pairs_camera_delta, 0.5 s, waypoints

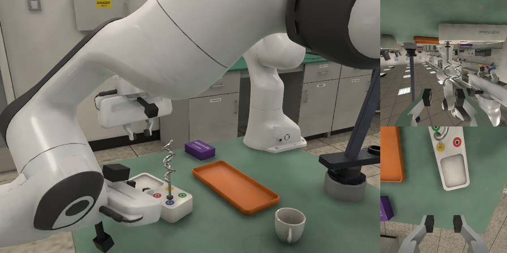R -134 18 879, 14 97 19, -83 22 -52, 30. L -104 124 646, 59 1 81, -79 -22 58, 36. Camera 477, -1 -94 -35

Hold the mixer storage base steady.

R: position x=+14 y=+46 z=-5 rotation rx=-2.9 ry=-12.5 rz=-5.4 | L: position x=+15 y=+12 z=+25 rotation rx=+5.5 ry=-4.1 rz=-6.1 grip=-3
